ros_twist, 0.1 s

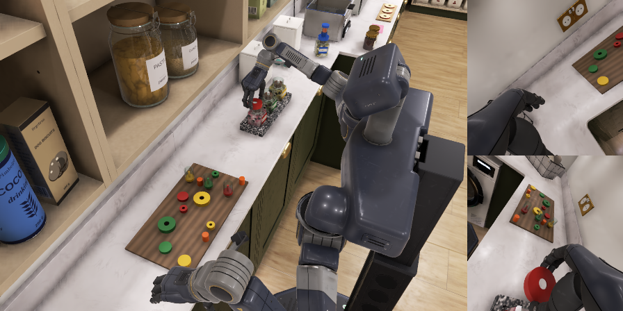R 511 -400 177, 0 0 -100, 26 97 0, 53, tips 15 12 124, 24 80 125, 6 80 125, -10 43 56, -22 42 51. L 299 457 259, 0 0 -100, -100 0 0, 96, tips 15 12 123, 21 -106 124, 4 -106 125, -13 -107 122, -28 -104 102. Base. Camera 37 760 1047, 32 -66 -68, -90 -44 0

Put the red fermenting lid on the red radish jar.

right_twist: {linear: {x: 0.040, y: -0.177, z: -0.038}, angular: {x: -0.01, y: 0.02, z: 0.05}}
right_gripper: {position: 0.038}
right_thumb: {thumb_x: 0.000, thumb_y: 0.000, thumb_z: 0.000}
right_index: {index_x: 0.000, index_y: 0.000, index_z: 0.000}
right_middle: {middle_x: 0.000, middle_y: 0.000, middle_z: 0.000}
right_ring: {ring_x: 0.000, ring_y: 0.000, ring_z: 0.000}
right_little: {little_x: 0.000, little_y: 0.000, little_z: 0.000}
left_twist: {linear: {x: 0.000, y: 0.000, z: 0.000}, angular: {x: 0.00, y: 0.00, z: 0.00}}
left_gripper: {position: 0.096}
left_thumb: {thumb_x: 0.000, thumb_y: 0.000, thumb_z: 0.000}
left_index: {index_x: 0.000, index_y: 0.000, index_z: 0.000}
left_middle: {middle_x: 0.000, middle_y: 0.000, middle_z: 0.000}
left_ring: {ring_x: 0.000, ring_y: 0.000, ring_z: 0.000}
left_little: {little_x: 0.000, little_y: 0.000, little_z: 0.000}
cmd_vel: {linear: {x: 0.000, y: 0.000}, angular: {z: 0.00}}
